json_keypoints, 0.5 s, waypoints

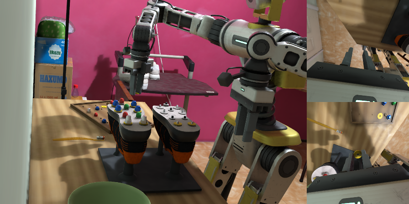R 375 -223 979, 0 -1 -100, -88 -47 0, 23. L 330 359 1047, 0 0 -100, -14 -99 0, 30. Base. Camera 892 1043 1350, -41 -87 -28, -91 39 12
{"right": {"points": [375.0, -221.8, 1098.9, 394.4, -213.0, 978.8, 356.3, -233.2, 978.9]}, "left": {"points": [329.8, 359.0, 1166.6, 326.2, 333.7, 1046.7, 333.3, 383.6, 1046.6]}, "base": [0.0, 0.0, 0.000]}

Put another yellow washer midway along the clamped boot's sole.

{"right": {"points": [366.2, -95.9, 1154.4, 376.2, -78.8, 1034.3, 355.6, -114.5, 1034.6]}, "left": {"points": [329.9, 359.1, 1167.0, 326.5, 333.8, 1047.1, 333.6, 383.7, 1047.0]}}
